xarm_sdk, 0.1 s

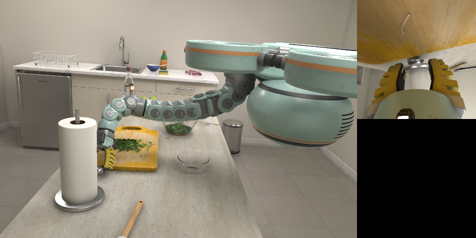R 420 524 35, -43 51 -75, -78 -63 1, 48. Camera -409 993 504, 67 -68 -29, -70 -71 7
arm.set_servo_cartesian([419.6, 523.6, 34.5, 179.1, 41.8, -51.5])
arm.set_gripper_position(463)

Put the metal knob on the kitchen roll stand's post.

arm.set_servo_cartesian([419.5, 524.6, 23.5, 179.6, 41.6, -51.4])
arm.set_gripper_position(450)
